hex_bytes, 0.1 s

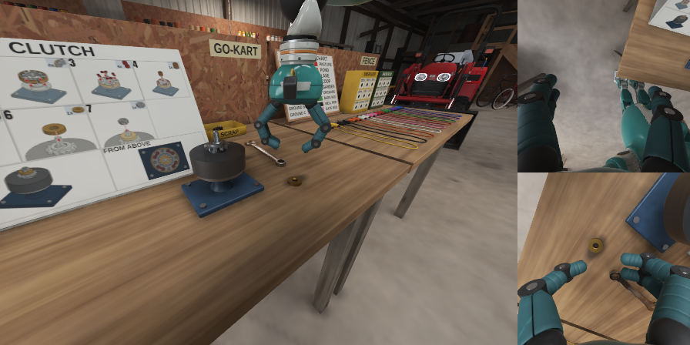R 65 133 334, 1 100 0, -97 1 23, 44, tips 0 -32 135, 12 29 130, -12 30 132. L -489 -213 -111, 0 100 1, 70 -1 72, 126, tips 0 75 145, 12 -74 147, -12 -74 147. Base. Head -46 30. Camera 213, 0 50 87, 100 0 0

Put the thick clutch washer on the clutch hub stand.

8077C08B4800800800A5480080C802800800800800800800800800800800800800000800800800800800800800800800800800800800800
